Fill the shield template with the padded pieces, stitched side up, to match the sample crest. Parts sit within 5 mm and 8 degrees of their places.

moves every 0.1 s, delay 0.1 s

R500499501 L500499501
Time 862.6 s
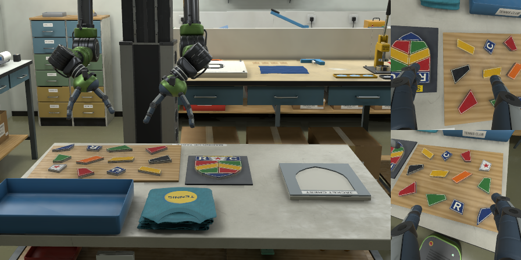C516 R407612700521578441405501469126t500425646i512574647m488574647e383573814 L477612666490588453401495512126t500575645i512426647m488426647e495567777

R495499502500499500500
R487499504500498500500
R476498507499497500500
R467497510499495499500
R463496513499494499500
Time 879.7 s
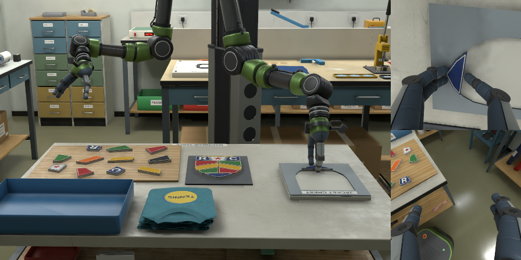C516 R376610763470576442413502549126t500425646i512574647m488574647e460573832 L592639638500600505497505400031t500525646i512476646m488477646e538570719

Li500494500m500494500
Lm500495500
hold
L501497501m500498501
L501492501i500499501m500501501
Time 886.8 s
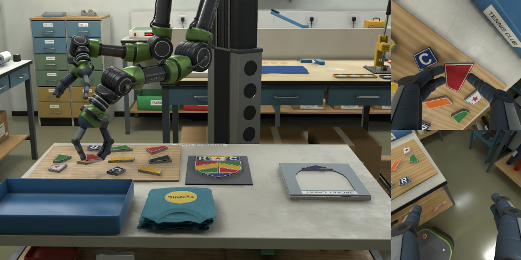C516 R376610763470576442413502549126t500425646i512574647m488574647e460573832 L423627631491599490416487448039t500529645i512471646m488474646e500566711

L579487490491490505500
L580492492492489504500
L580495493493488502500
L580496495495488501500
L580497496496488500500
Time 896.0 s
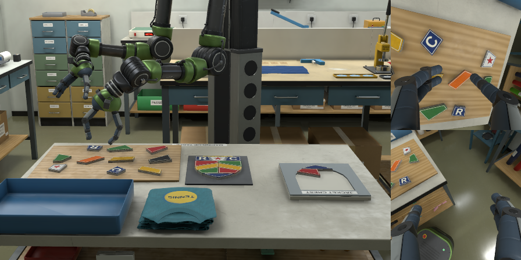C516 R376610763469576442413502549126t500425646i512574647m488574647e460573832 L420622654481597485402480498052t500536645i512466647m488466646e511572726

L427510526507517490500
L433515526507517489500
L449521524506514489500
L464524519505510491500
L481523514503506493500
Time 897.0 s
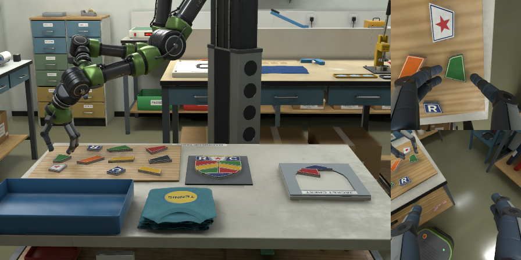C516 R376610763470576442413502549126t500425646i512574647m488574647e460573832 L388635668500600500403500525052t500536645i512466647m488466646e475555708

hold
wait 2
L501507500t500502500i500497500m500497500
L501514500
L501517500
L500514500
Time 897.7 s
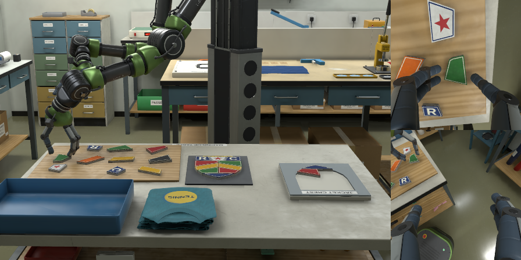C516 R376610763470576442413502549126t500425646i512574647m488574647e460573832 L388638667500600500403500525056t500537645i512464647m488464646e474554707

L501509501
L501505501
L501502501
hold
hold
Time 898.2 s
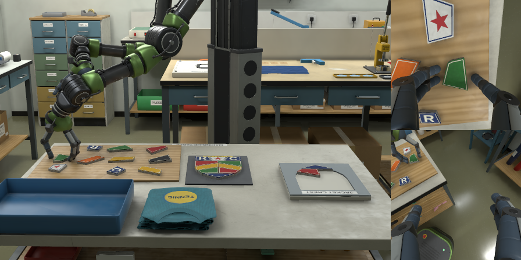C516 R376610763469576442413502549126t500425646i512574647m488574647e460573832 L388641667500600500403500525057t500537645i512464646m488463646e472552706

hold
Lt500496500i500504500m500504500
L502500501t500488500i500512500m500512500
hold
L502499501500501500500t500489500i500512500m500512500
L501494501t500499500i500499500m500501500
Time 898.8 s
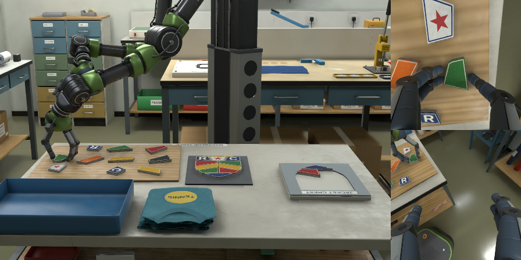C516 R376610763470576442413502549126t500425646i512574647m488574647e460573832 L387641667500600500403500525041t500529645i512471646m488471646e472552706

L502488500500500501500t500496498i500500499m500503499
L505479497499498502500t500496498
L511473493498496505500t500496499i500502500m500504499
L523468487497492507500i500502500m500506499
L537466481496489510500t500496500i500503500
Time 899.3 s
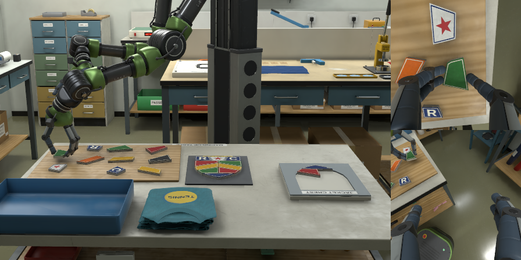C516 R376610763470576442413502549126t500425646i512574647m488574647e460573832 L388635666498600499403498524039t500528645i512473646m488470647e477556708

L554469476494485511500t500495499m500507499
L566475474493482512500t500494499
L575483474493480510500t500493499
L578488475494480509500i500503499
L579492476495480507500m500507498
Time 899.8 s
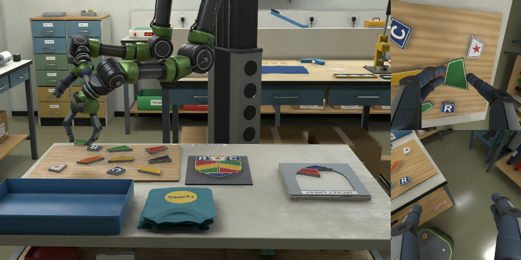C516 R376610763470576442413502549126t500425646i512574647m488574647e460573832 L410623656483598489401484503038t500528645i512474646m488471647e502569720

L579495478496480506500
L579497479496480504500
L580498480497480503500
L580498481498479501500
L580499481499479501500
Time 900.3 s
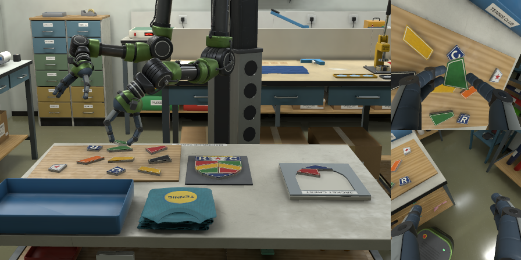C516 R376610763470576442413502549126t500425646i512574647m488574647e460573832 L444621646480595477406474476038t500528646i512474646m488471646e520573735

L580500482499479500500
L580500483499479500500
L581500484499478499500
L581500484500478499500
L581501485500478499500
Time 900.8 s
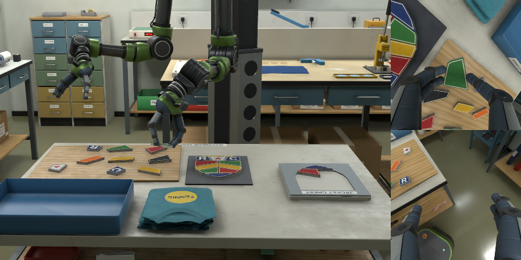C516 R376610763470576442413502549126t500425646i512574647m488574647e460573832 L478621638486595471419472449038t500528646i512474646m488471646e525573746

L581500485501478499500
L581501487501478499500
L582501488502478499500
L582501489503478498500
L582501489504478498500
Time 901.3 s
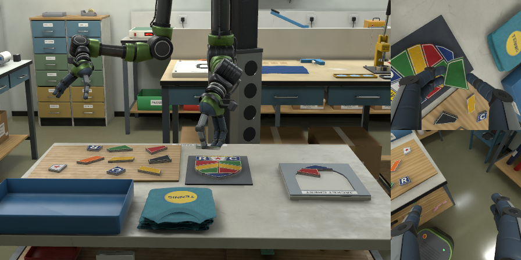C516 R376610763470576442413502549126t500425646i512574647m488574647e460573832 L513621632496595469439473425038t500528646i512474646m488471646e522573749

L582501490504479499500
L583502491505479500500
L583503492506479500500
L583504493508479500500
L583505494509480501500
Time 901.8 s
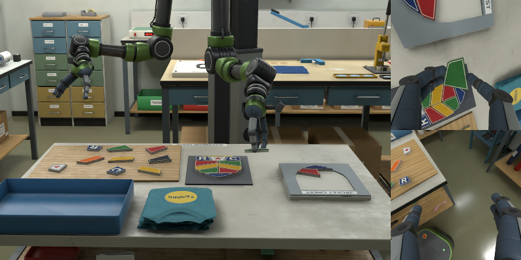C516 R376610763470576442413502549126t500425646i512574647m488574647e460573832 L548622628505597476466479408038t500528646i512474646m488471646e522573739

L583506494511480502500
L582509496513479504500
L579513497516479505500
L568518499517481505500
L554522500517484505500
